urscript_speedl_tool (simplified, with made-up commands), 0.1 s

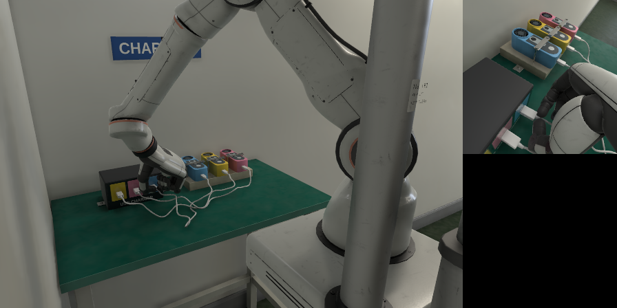R -229 418 896, -30 94 18, 76 12 64, 0, tips 24 54 154, 26 79 155, 9 61 102, -14 58 90, -31 56 82. Base. Camera 460, 0 31 95, 100 1 0

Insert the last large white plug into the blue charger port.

speedl(in_tool([0.000, 0.000, 0.000, 0.00, 0.00, 0.00]), a=5)
rq_move(240)
set_thumb([0.000, 0.000, 0.000])
set_index([-0.002, 0.014, 0.000])
set_middle([0.000, 0.008, 0.017])
set_ring([0.000, 0.000, 0.000])
set_little([0.008, -0.003, 0.015])
set_base([0.000, 0.000, 0.00])
